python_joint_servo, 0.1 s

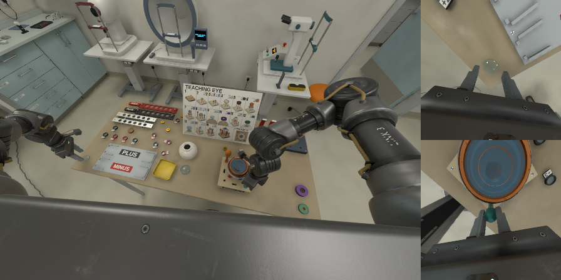R joints 83 16 -120 131 -69 -26 148, 317 -153 956, 0 0 -100, 81 -59 0, 22. L joints 72 61 -125 40 -46 29 28, 415 734 899, 0 0 -100, -84 -55 0, 50. Torso joints 898. Base. Camera 120 6 1581, 54 4 -84, 7 -100 0
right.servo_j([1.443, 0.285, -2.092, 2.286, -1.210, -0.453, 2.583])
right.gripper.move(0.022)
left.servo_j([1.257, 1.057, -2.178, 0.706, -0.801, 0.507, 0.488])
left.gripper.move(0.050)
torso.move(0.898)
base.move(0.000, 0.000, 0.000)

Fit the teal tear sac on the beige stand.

right.servo_j([1.427, 0.287, -2.096, 2.272, -1.205, -0.466, 2.568])
right.gripper.move(0.016)
left.servo_j([1.256, 1.057, -2.178, 0.705, -0.800, 0.508, 0.488])
